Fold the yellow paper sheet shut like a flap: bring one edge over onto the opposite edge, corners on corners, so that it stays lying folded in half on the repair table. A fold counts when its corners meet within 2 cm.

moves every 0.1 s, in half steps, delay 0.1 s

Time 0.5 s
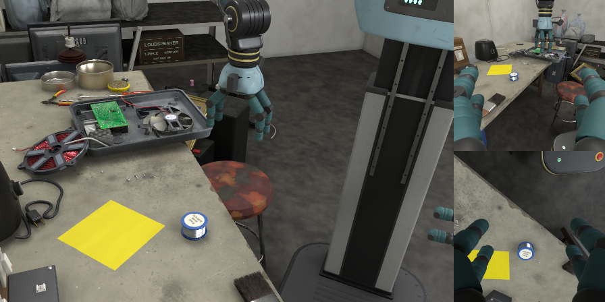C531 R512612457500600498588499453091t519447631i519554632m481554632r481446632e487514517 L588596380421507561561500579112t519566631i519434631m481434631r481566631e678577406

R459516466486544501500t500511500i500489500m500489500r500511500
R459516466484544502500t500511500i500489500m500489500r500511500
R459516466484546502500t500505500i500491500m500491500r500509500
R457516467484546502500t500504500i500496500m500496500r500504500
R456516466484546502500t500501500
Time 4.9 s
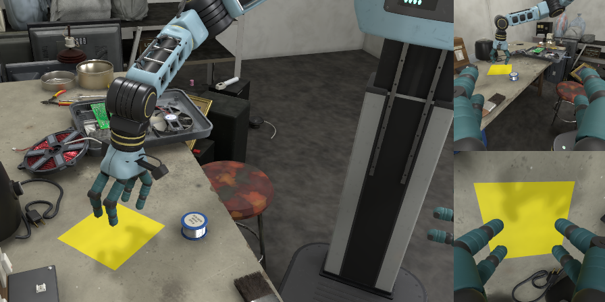C531 R458640421486599490450484415057t519463631i519537631m481537631r481463631e494565496 L588596380421507561561500579112t519566631i519434631m481434631r481566631e678577406

R476552501515500481500
R488548501510500487500
R496540501
R500526503
hold
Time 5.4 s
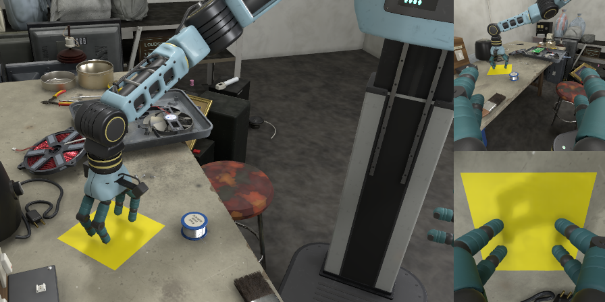C531 R453651421501600500449500414057t519463631i519537631m481537631r481463631e498567477 L588597380421507561561500579112t519566631i519434631m481434631r481566631e678577406

hold
hold
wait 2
R504500502
R506504501500500503500
R504506502
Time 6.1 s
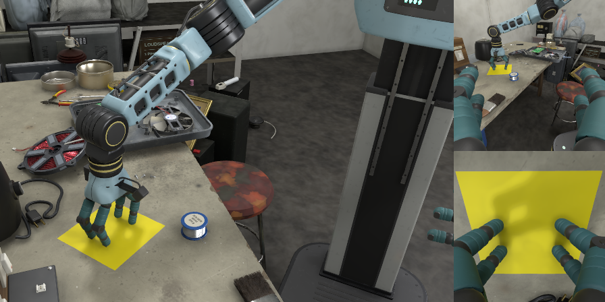C531 R453652422500600500449500414057t519463631i519537631m481537631r481463631e499567476 L588596380421507561561500579112t519566631i519434631m481434631r481566631e678577406

R504508502
R502510503
R501498502
Rr500499500
R501498502
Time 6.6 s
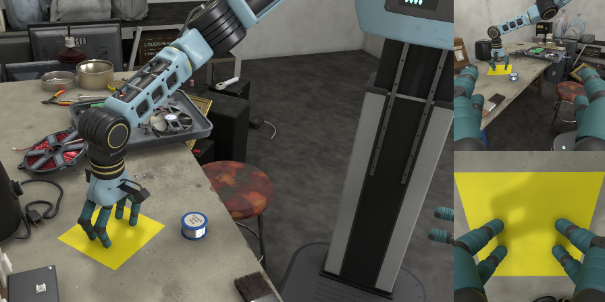C531 R453653421500600500449500414057t519463631i519537631m481537631r481464631e500567475 L588596380421507561561500579112t519566631i519434631m481434631r481566631e678577406

hold
hold
hold
R501502502
R501504502t500506500i500494500m500494500r500506500
R502502503t500512500i500488500m500488500r500512500
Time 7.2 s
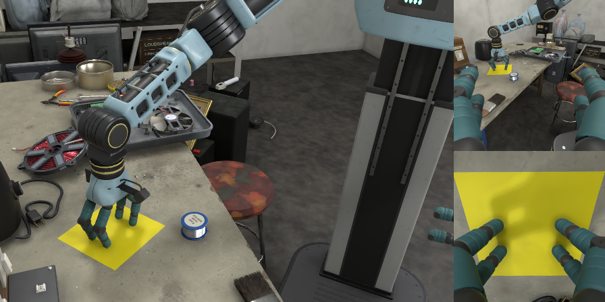C531 R453653422499600500449500414058t519463631i519537631m481537631r481463631e499567476 L588596380421507561561500579112t519566631i519434631m481434631r481566631e678577406

R502494503m500488500
R501486502t500512500i500488500m500488500r500512500
R501478502t500512500i500488500m500488500r500512500
R501474502t500512500i500488500m500488500r500512500
R502472503t500512500i500488500m500488500r500512500
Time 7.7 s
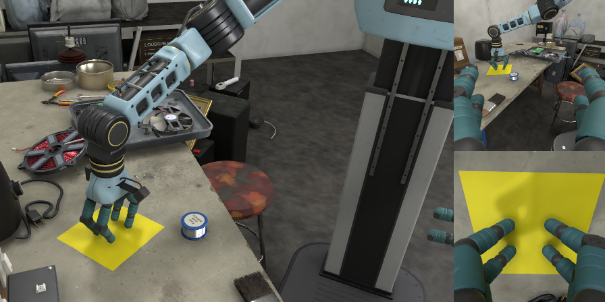C531 R453651421499600500449499414029t519478631i519523631m481522631r481477631e499567477 L588597380421507561561500579112t519566631i519434631m481434631r481566631e678577406

R504474502t500506498i500490497m500490497r500510497
R503474500t500518491i500473486m500473486r500527486
R501470502t500504499i500493498m500494498r500506498
R501466502t500511496i500484493m500484493r500515493
R501458502t500498502i500501502m500500501r500500501
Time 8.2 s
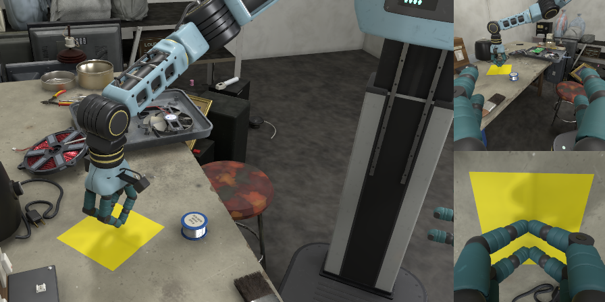C531 R453646422499600500449499414000t519493628i519505627m481505628r481494627e497566481 L588596380421507561561500579112t519566631i519434631m481434631r481566631e678577406

R501456502t500498501i500501501m500500501r500499501
R504466502t500497502i500503502m500503502r500497502
Rt500500501i500500501m500499500r500500501
Rt500498501i500504502m500504502r500498502
R501496502
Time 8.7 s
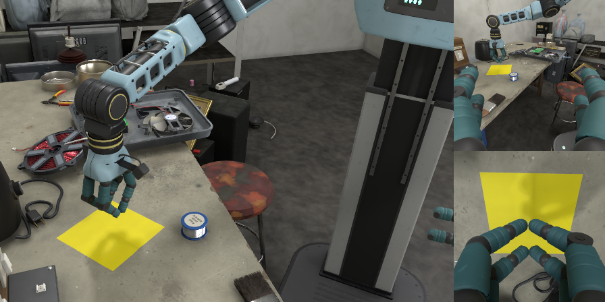C531 R453639422499600500449499414000t519491630i519507630m481507630r481491630e495565484 L588596380421507561561500579112t519566631i519434631m481434631r481566631e678577406

Rr500498501
hold
R501502502t500488500i500513500m500513500r500488500
R501508502t500477500i500524500m500524500r500476500
R502518499500502500500t500476500i500525500m500525500r500475500
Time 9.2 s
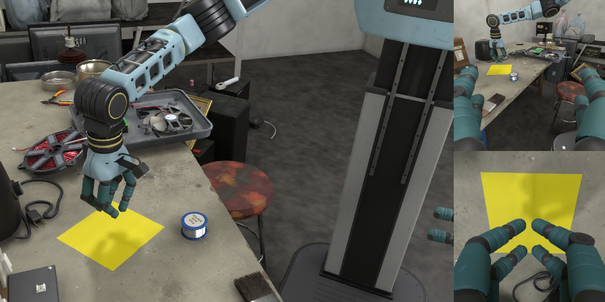C531 R453639422499600500449499414009t519487631i519512631m481512631r481488631e495565484 L588596380421507561561500579112t519566631i519434631m481434631r481566631e678577406

R500526497
R499532498502504499500
R500534500
R501534502i500502500
R501534502
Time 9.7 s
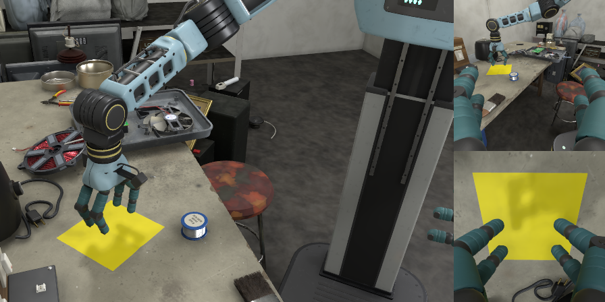C531 R453645421500600500448500415056t519464631i519536631m481536631r481464631e497566480 L588596380421507561561500579112t519566631i519434631m481434631r481566631e678577406

R502532503
R503526500
R503518500
hold
hold
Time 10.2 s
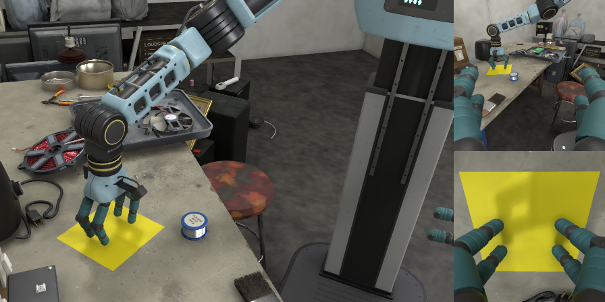C531 R453651421500600500447501415057t519463631i519537631m481537631r481463631e499567475 L588596380421507561561500579112t519566631i519434631m481434631r481566631e678577406

hold
hold
R502500503
R501502504497500500500
R502506506
R501508504
